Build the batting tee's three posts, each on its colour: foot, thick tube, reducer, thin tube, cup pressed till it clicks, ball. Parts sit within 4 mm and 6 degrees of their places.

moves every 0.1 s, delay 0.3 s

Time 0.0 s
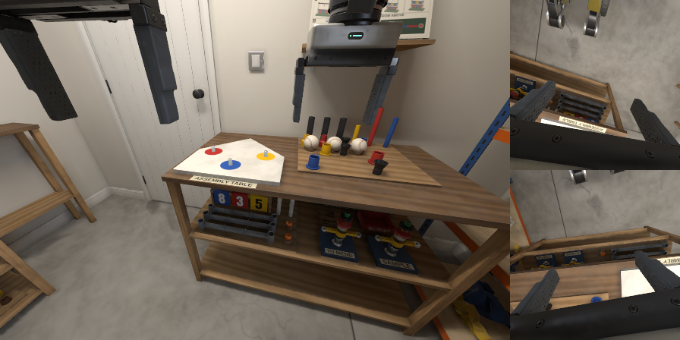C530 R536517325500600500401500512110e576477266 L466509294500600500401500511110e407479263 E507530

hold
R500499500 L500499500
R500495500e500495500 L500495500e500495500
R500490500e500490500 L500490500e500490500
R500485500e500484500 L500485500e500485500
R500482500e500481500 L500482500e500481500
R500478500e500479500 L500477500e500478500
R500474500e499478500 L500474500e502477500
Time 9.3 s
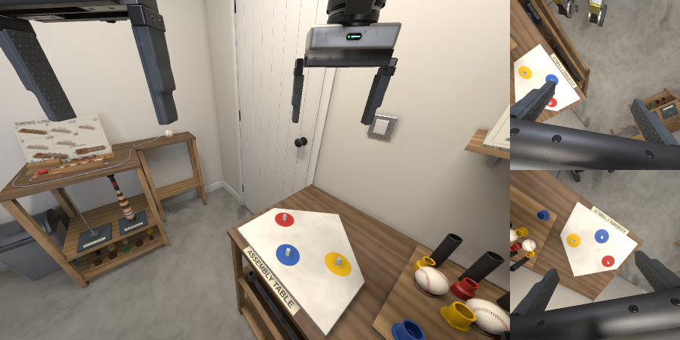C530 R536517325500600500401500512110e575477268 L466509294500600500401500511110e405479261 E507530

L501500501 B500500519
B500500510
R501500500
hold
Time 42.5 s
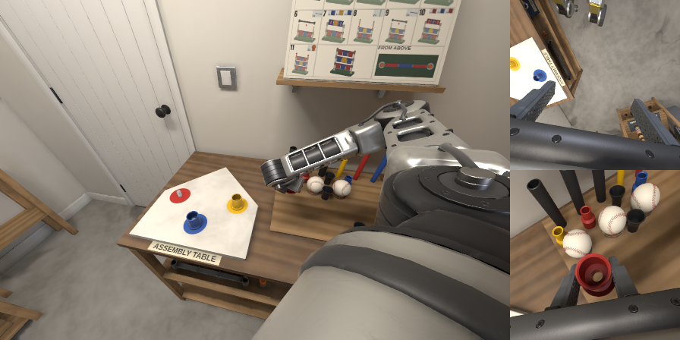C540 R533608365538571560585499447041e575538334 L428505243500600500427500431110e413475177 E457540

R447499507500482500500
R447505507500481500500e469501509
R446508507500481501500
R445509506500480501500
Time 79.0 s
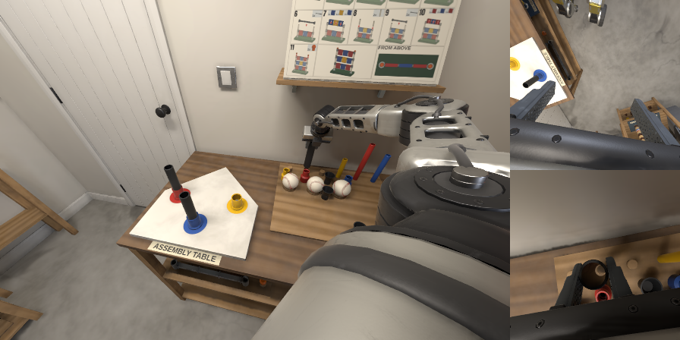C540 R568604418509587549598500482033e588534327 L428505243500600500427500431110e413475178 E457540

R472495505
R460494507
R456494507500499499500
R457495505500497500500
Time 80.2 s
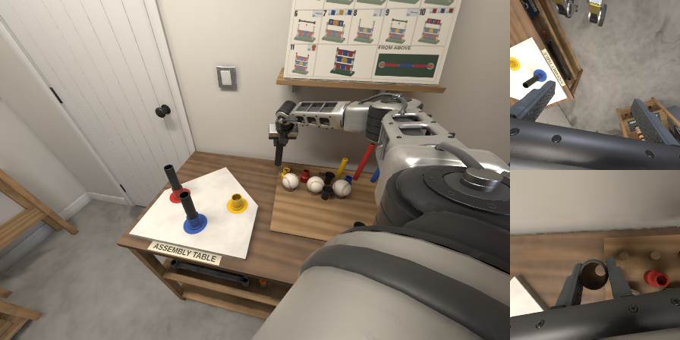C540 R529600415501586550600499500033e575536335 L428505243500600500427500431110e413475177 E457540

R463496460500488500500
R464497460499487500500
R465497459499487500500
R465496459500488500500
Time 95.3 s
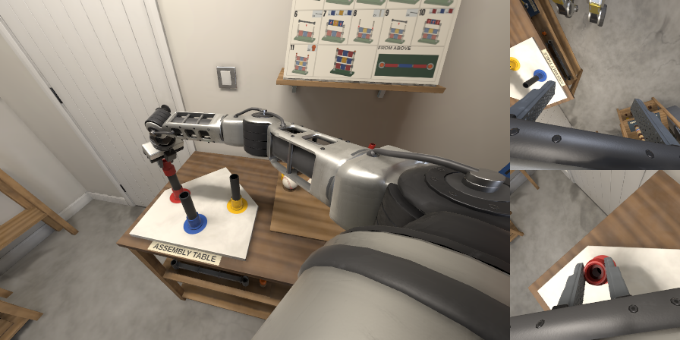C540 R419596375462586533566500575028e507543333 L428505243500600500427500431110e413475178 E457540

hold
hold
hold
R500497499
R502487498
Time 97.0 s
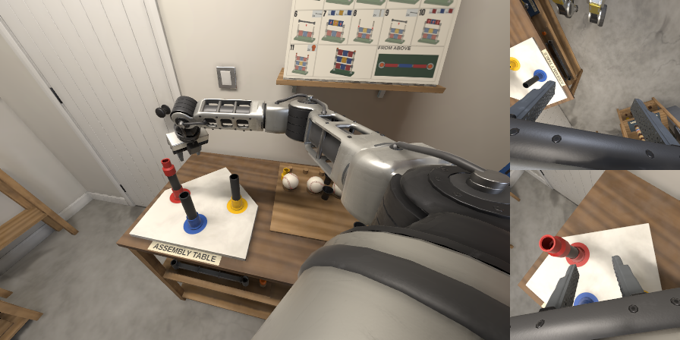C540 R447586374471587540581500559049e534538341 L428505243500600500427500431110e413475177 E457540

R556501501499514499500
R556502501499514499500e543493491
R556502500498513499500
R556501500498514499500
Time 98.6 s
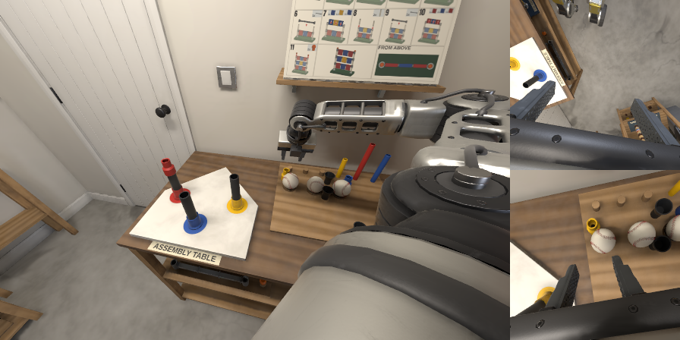C540 R539591377507591541599500483049e597529318 L428505243500600500427500431110e413475178 E457540

R550520510498514500500e507499492
R551520510499513500500e505502494
R550520511500513501500
R550521510499514501500
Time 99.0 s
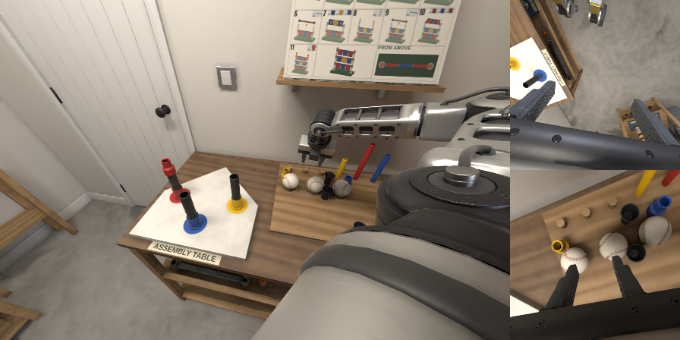C540 R560600382514592537593500464049e601527313 L428505243500600500427500431110e413475177 E457540

R550521510499514500500
R549521510499513500500
R548520510499513501500
R544518509500513501500
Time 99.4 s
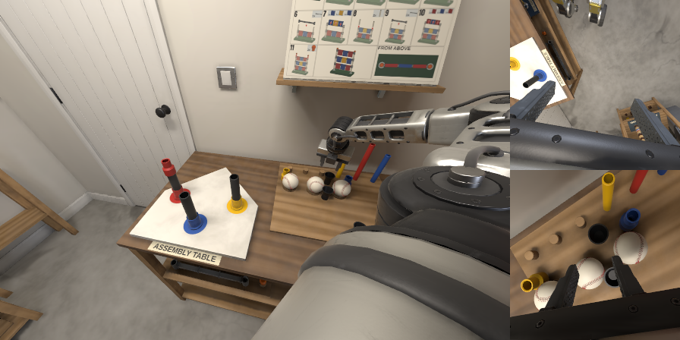C540 R584610387521593531582500443049e602528312 L427505243500600500427500431110e413475177 E457540

R538517508500511500500
R526514506500507500500
R515512503500504500500
R506507501
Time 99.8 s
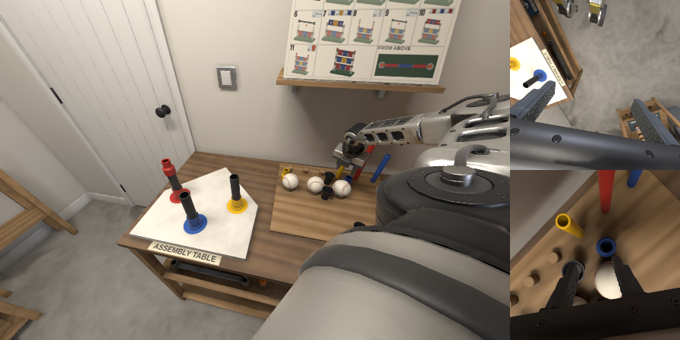C540 R602618390525593526572500430049e600529315 L428505243500600500427500431110e413475177 E457540

hold
hold
hold
R500500500
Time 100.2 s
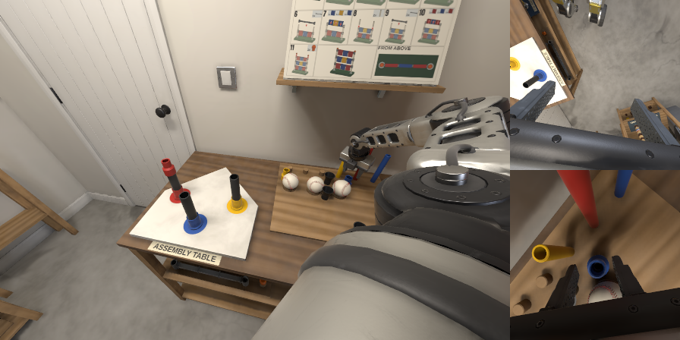C540 R610623392527593524566500425049e597531318 L427505243500600500427500431110e413475177 E457540

R500506500
R499516499499500500500
R499522499
R500520500
R500513500
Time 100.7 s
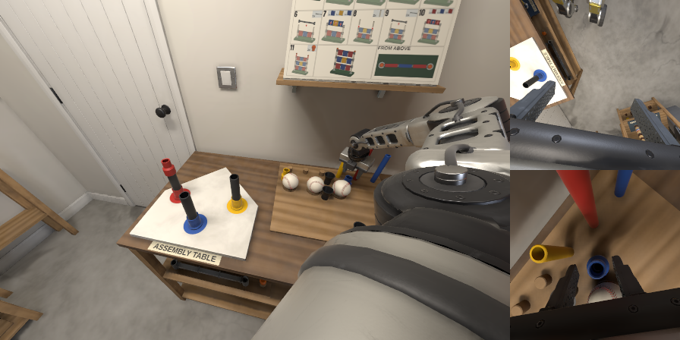C540 R610625392527593524566500425049e596532319 L428505243500600500427500431110e413475178 E457540

hold
R500501500
R500500500500500500460
R500500500500500500460
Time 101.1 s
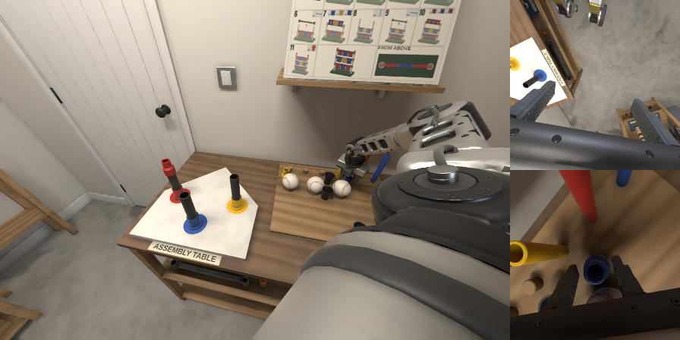C540 R610632392527593523566500425049e592535322 L428505243500600500427500431110e413475177 E457540

R500500500500500500462
hold
R500499500
R500493500
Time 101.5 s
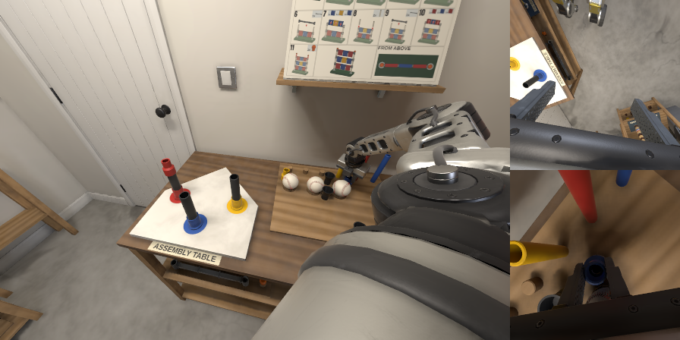C540 R610632392527593523566500425029e592535323 L428505243500600500427500431110e413475177 E457540

R500486500
R500479500
R500476500
R500478500
R500483500
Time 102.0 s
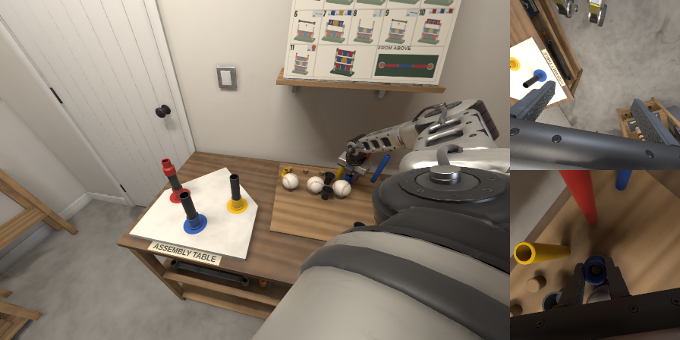C540 R610628392527593524566500425029e594534321 L428505243500600500427500431110e413475177 E457540

R500491500
hold
hold
hold
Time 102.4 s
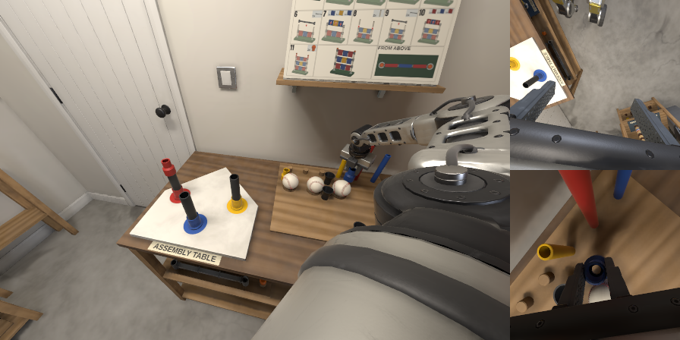C540 R610619392527593524566500425029e598530317 L428505243500600500427500431110e413475177 E457540

hold
R496486499500499500500
R490472497500497500500
R477468493500493500500e514492483
R463473489500489500500e513495482
R454479487500487500500
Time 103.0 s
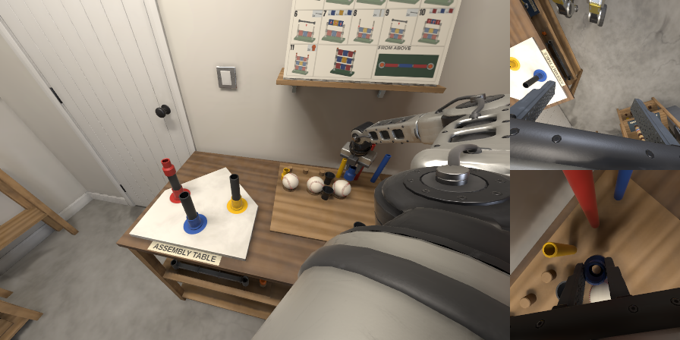C540 R608615391527593524567500426029e599530316 L428505243500600500427500431110e413475177 E457540

R450483485500486500500
R447485484500485501500
R447485484499484501500
R447485484499484500500
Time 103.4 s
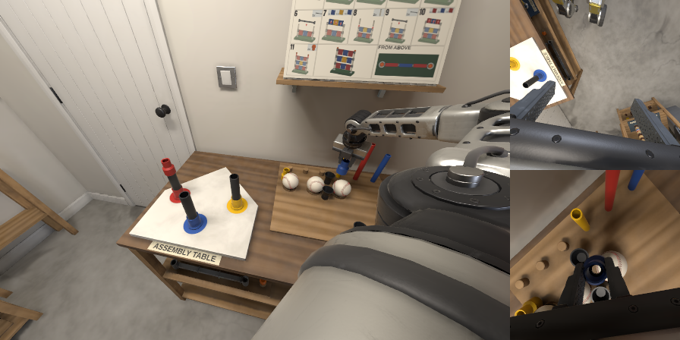C540 R590603386522593529580500440029e604526308 L428505243500600500427500431110e413475178 E457540

R447485484500484500500
R447486484500485500500
R447485484500485501500
R447485484499484501500
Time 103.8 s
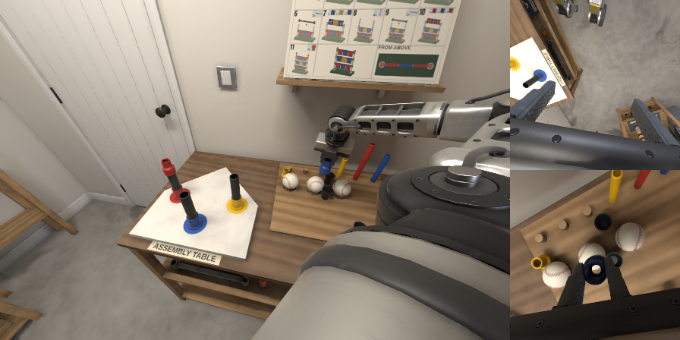C540 R567597379515593533592500460029e604525308 L428505243500600500427500431110e413475177 E457540

R447485484499484500500
R447486484500484500500
R447486484500485500500
R447485484500485500500
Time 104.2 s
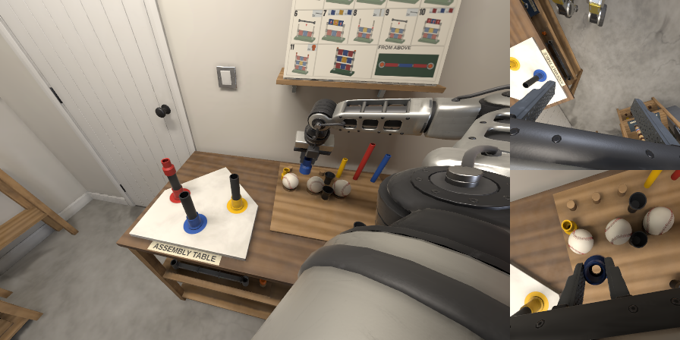C540 R547591373507593535598500480029e602526312 L428505243500600500427500431110e413475178 E457540

R446485484500484501500
R446486484500484501500
R447486484500485500500e468505526
R447486484500485500500e462501526
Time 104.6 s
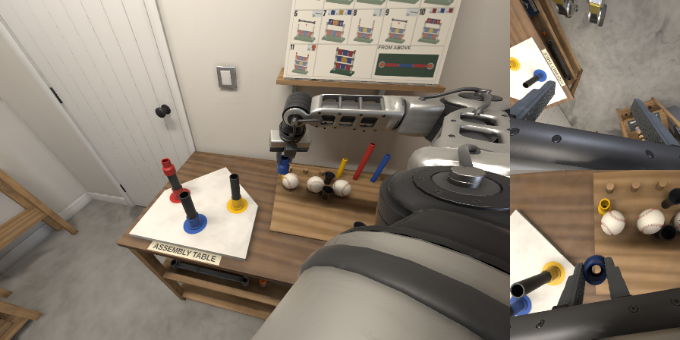C540 R525585366499593536600500502029e594530321 L428505243500600500427500431110e413475177 E457540

R446486484500484500500
R446487484500484500500
R446487484500485501500
R447489483500484501500
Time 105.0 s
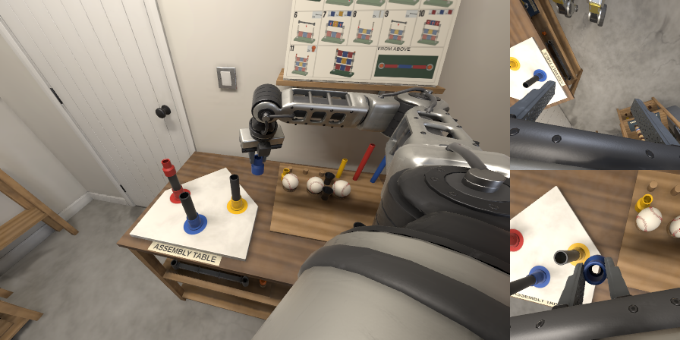C540 R502579359491593535597500525029e581532332 L427505243500600500427500431110e413475177 E457540

R446490483500484500500
R445493483500483500500
R445498483500483500500e454498506
R447507483500482501500
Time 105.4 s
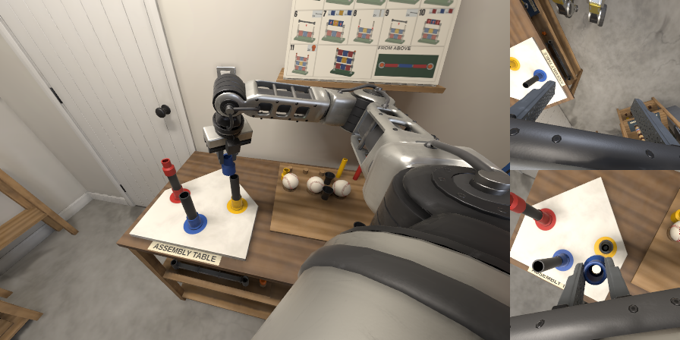C540 R476573350482593531587500550029e556533341 L428505243500600500427500431110e413475177 E457540

R451514484500481501500
R461522487500483501500
R472527490500486501500
R485527494500492500500
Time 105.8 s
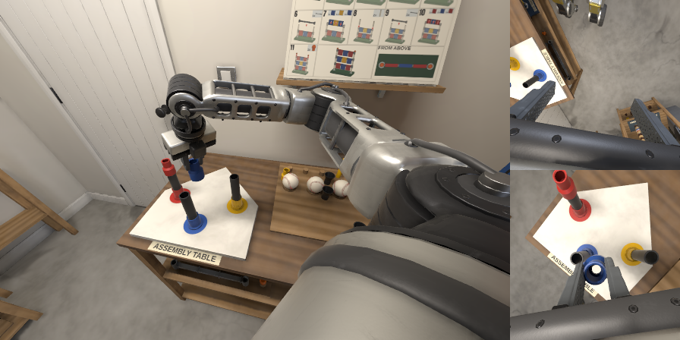C540 R456575344476593526573500568029e542533342 L428505243500600500427500431110e413475178 E457540

R494521498500497500500
R499511499
hold
hold
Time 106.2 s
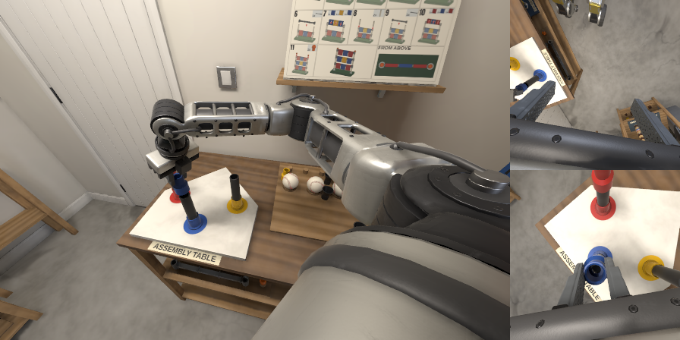C540 R445585340472593522560500580029e532538341 L428505243500600500427500431110e413475177 E457540

hold
R500500500
R500502500
R500504500
R501505500
R501505500
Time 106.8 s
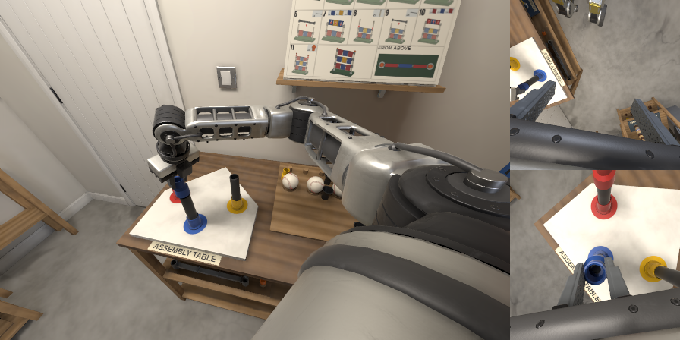C540 R445587340471593521560500580029e532540341 L428505243500600500427500431110e413475177 E457540

R500505500
R500505500
R500505500
R500505500
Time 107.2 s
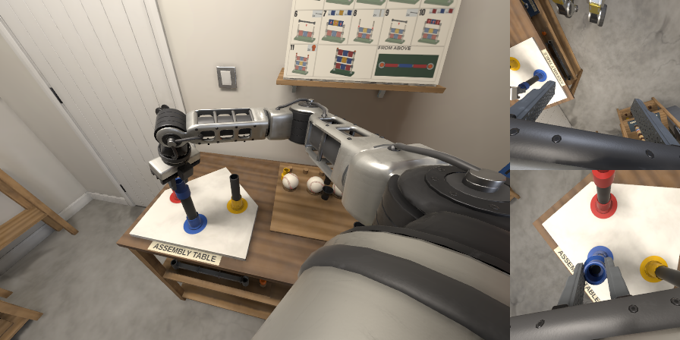C540 R445589340471593521560500580029e532540341 L428505243500600500427500431110e413475177 E457540

R500505500
R500504500
R500504500
R500505500
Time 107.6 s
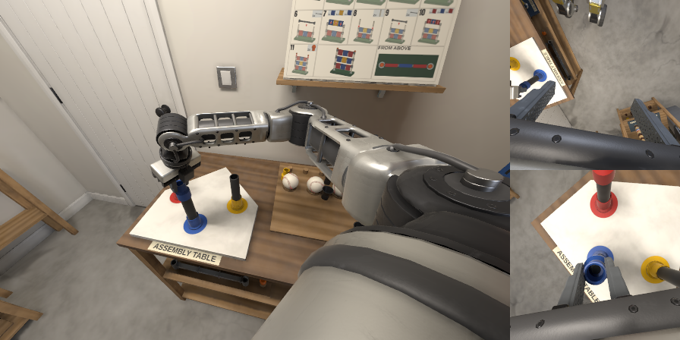C540 R445591340471593521560500580029e532541341 L428505243500600500427500431110e413475177 E457540

R500506500
R500505500
R500505500
R500505500
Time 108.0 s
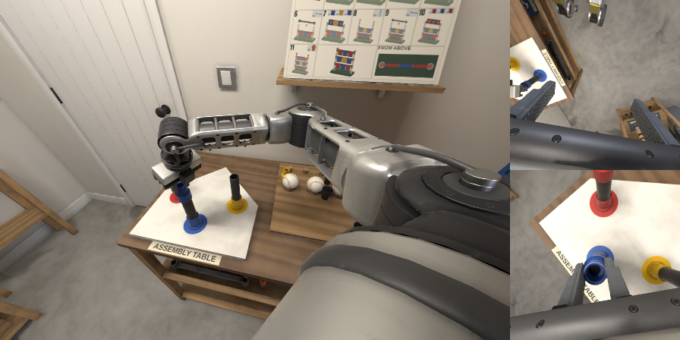C540 R445593340471593521560500580029e532543341 L428505243500600500427500431110e413475177 E457540

R500505499
R500504499
R500503500
hold
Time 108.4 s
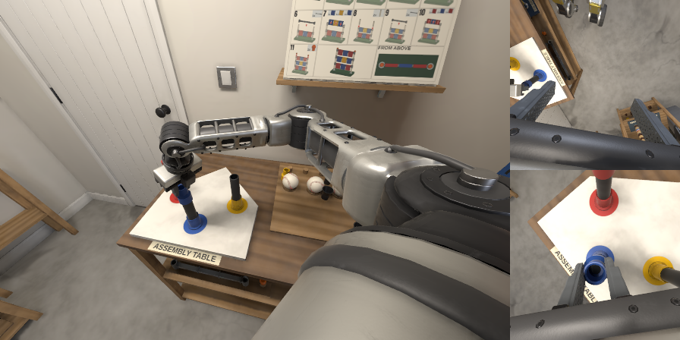C540 R445595340471593521560500580029e532543341 L428505243500600500427500431110e413475177 E457540

hold
R500500500500500500500
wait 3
R500500501500500500521
hold
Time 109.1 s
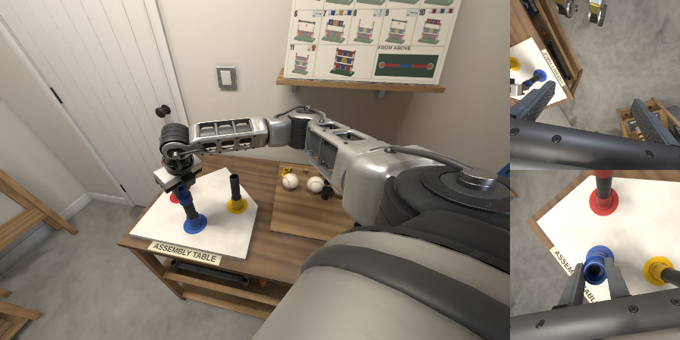C540 R445596340471593522560500580029e532544340 L428505243500600500427500431110e413475177 E457540

hold
hold
R500496499
R502486498
R505479498
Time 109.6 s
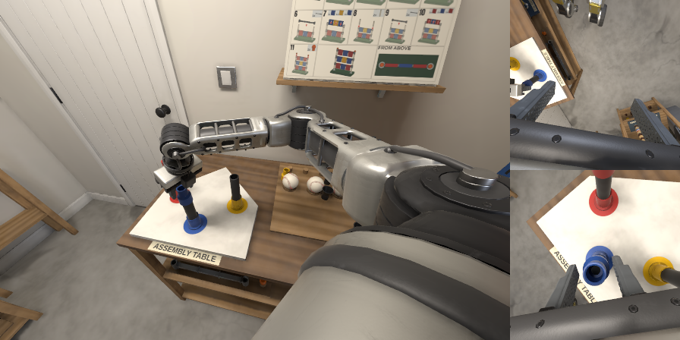C540 R445596340472593522560500580050e532544340 L428505243500600500427500431110e413475177 E457540

R508481501
R513485507499502500500
R525486516499505500500
R536486524500508500500
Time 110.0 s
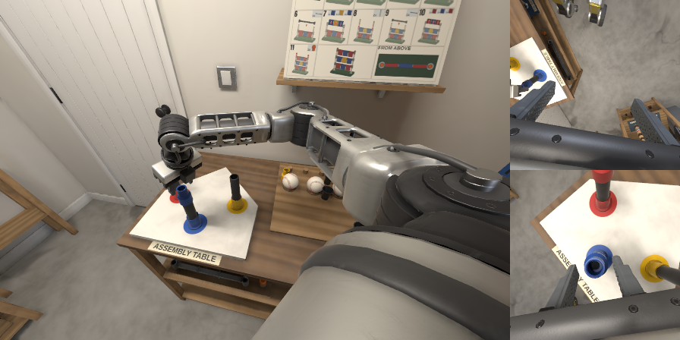C540 R447590340471593522560500580050e533542341 L428505243500600500427500431110e413475178 E457540

R542486528500509499500
R543486529499509499500
R544488530499509499500
R545491531500510499500
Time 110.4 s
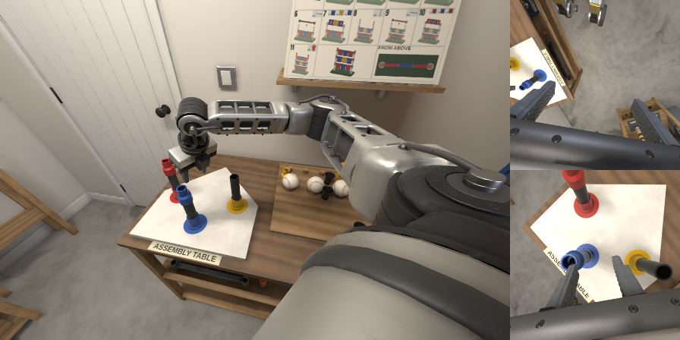C540 R461583349474593524568500573050e547538342 L428505243500600500427500431110e413475177 E457540

R545495531500510499500
R544502530499509500500
R542512529499509500500
R541520529500509499500
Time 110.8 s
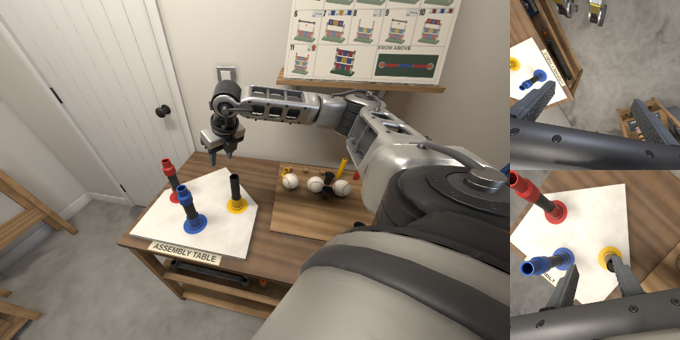C540 R478579360478594527577500564050e559536340 L428505243500600500427500431110e413475177 E457540

R539525528500509499500
R538528528499509499500
R538529527499509500500
R538529527500509500500
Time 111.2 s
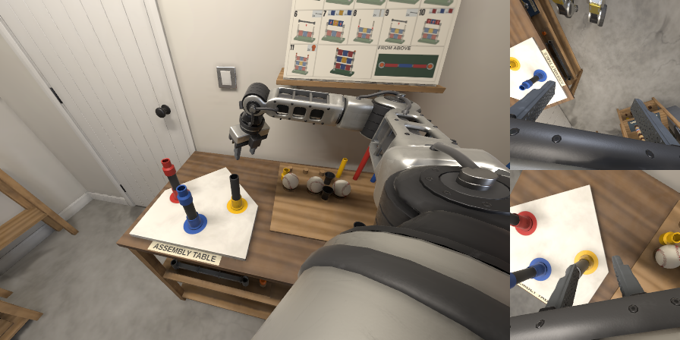C540 R495585373482594528584500554050e573536335 L428505243500600500427500431110e413475177 E457540

R538529527500509499500
R537529527500509499500
R537529527500509500500e504499498
R537530527500509500500
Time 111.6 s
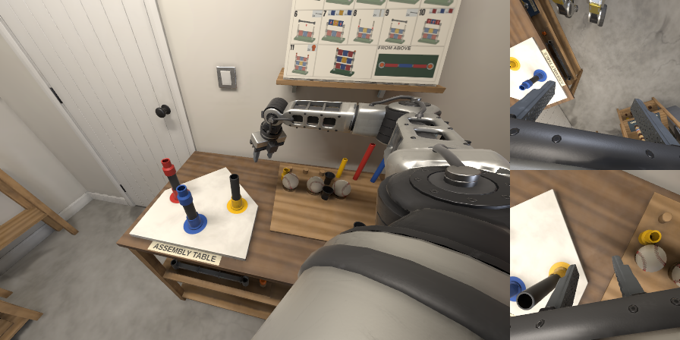C540 R514599386487595529592500540050e581537331 L428505243500600500427500431110e413475177 E457540

R537529527500509500500
R535529524499509499500
R530525521499508499500
R522522516500505500500
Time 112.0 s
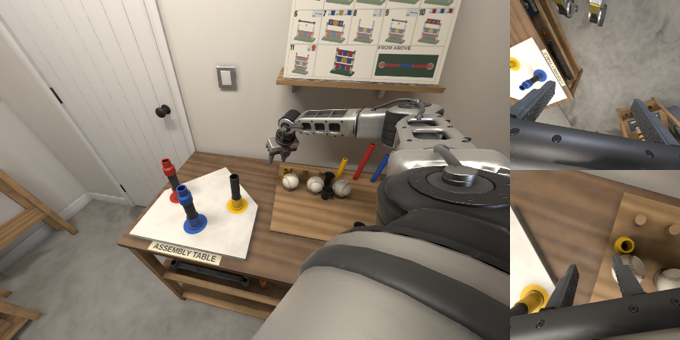C540 R527610396490595530596500529050e582537331 L428505243500600500427500431110e413475177 E457540

R512519509500503500500
R505515504
R501508501
R500502500501500500500
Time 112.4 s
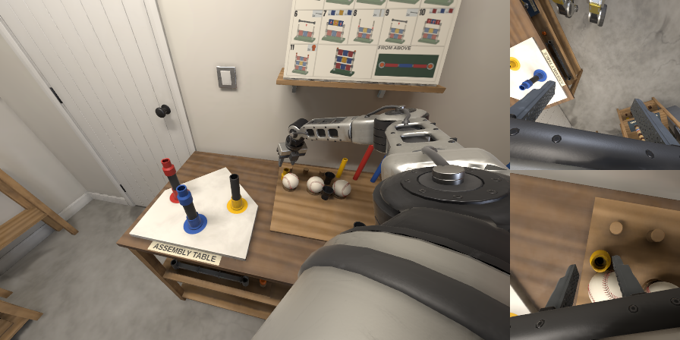C540 R539620405494595530598500520050e579540332 L428505243500600500427500431110e413475177 E457540

hold
hold
R501510500
R501519499
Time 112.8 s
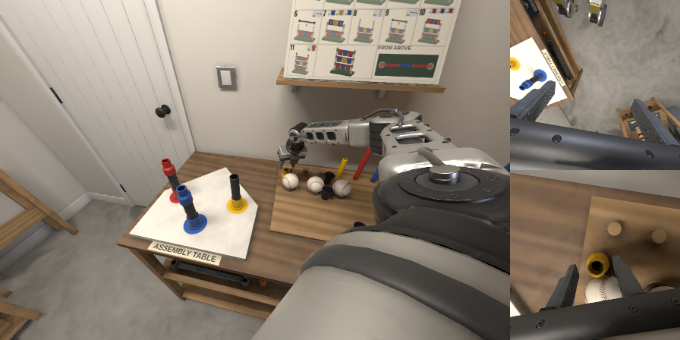C540 R539623405494595530598500519050e578542332 L428505243500600500427500431110e413475177 E457540

R500521499
R500516500
R500509500
hold
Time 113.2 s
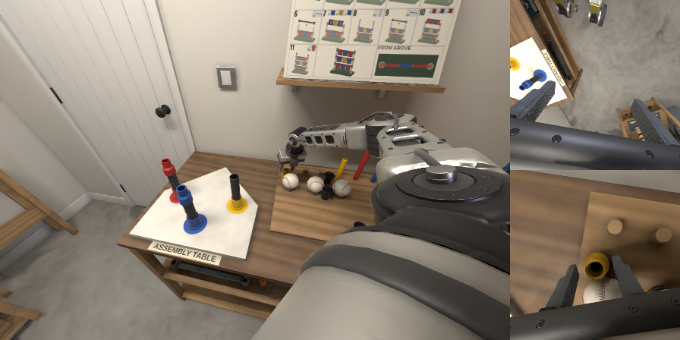C540 R540629405494595530598500519050e576544333 L428505243500600500427500431110e413475177 E457540

hold
R500499500500500500460
R500500500500500500460
R500500500500500500462
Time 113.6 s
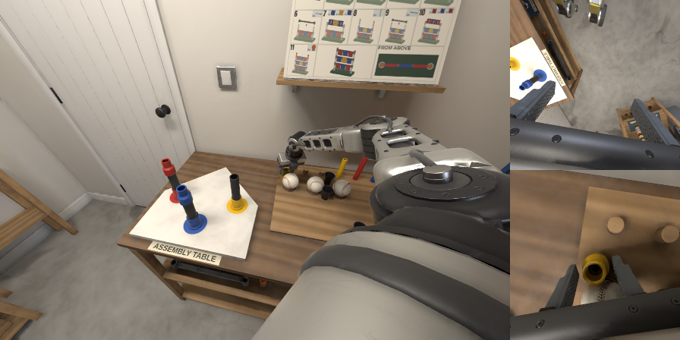C540 R540632405494595530598500519050e575545333 L428505243500600500427500431110e413475177 E457540

hold
R500499500
R500493500
R499485500
R500479500
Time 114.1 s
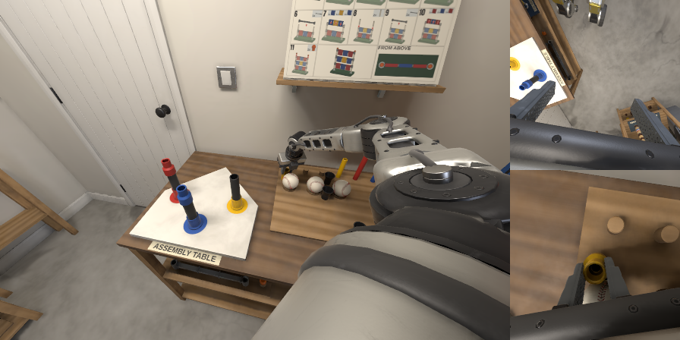C540 R540632405494595530598500519028e575545333 L428505243500600500427500431110e413475177 E457540

R500476500
R501478500
R500483500
R500491500
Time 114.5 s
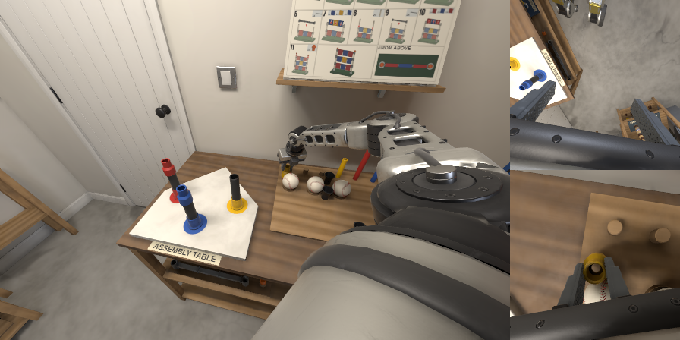C540 R540624405494595530598500519028e578542332 L428505243500600500427500431110e413475177 E457540

hold
hold
R493492493500499500500
R486483485500497500500
